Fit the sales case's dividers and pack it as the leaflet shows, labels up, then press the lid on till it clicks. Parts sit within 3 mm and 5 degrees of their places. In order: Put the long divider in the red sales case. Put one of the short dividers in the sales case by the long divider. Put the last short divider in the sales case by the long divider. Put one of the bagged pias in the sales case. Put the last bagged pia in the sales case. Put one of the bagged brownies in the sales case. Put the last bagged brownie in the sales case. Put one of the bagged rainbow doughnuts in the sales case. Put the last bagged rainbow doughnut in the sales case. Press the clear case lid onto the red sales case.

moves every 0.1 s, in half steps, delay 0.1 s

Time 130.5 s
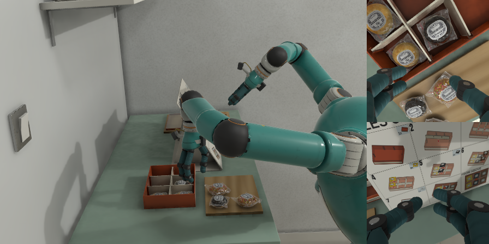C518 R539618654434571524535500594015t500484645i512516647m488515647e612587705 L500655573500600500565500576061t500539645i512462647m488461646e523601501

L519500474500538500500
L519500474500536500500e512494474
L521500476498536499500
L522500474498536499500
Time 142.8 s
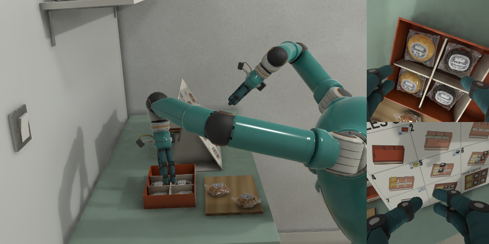C518 R539618654434571524535500594015t500484645i512516647m488515647e612587705 L475658578504599484476516596092t500554646i512445647m488446647e518603528

L479506537522500505500t500497500i500504500m500505500
L488504524515500505500t500495500i500504500m500505500
L492502512t500502500i500502500
Lt500489500i500513499m500512499
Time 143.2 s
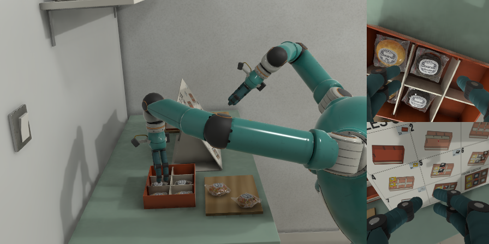C518 R539618654434571524535500594015t500484645i512516647m488515647e612587705 L470659587500600499476501597079t500550646i512453647m488454647e518605530

Lt500497500i500502500m500501500
Lt500498500i500501500m500500499
Lt500505499i500491500m500491500
L500500494497504500500t500509499i500488500m500488500
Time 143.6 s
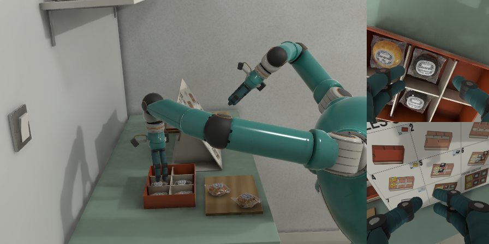C518 R539618654434571524535500594015t500484645i512516647m488515647e612587705 L469659587500600500476500597069t500545646i512459647m488459646e518606531

L498498487493506499500i500490500
L495496475489510498500t500505500
L492496464481514497500
L489496451476518498500
